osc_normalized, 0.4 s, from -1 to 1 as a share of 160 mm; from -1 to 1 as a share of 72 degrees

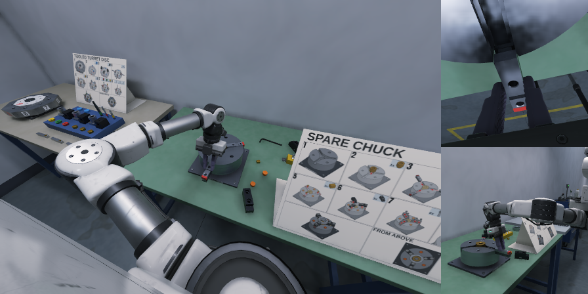R 594 213 123, -34 0 -94, 1 -100 0, 22. Base. Camera 247 29 615, 67 25 -70, 35 -94 0

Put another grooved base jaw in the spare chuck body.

[0.032, 0.003, 0.001, 0.004, 0.007, 0.000, 1.00, 0.000, 0.000, 0.000]
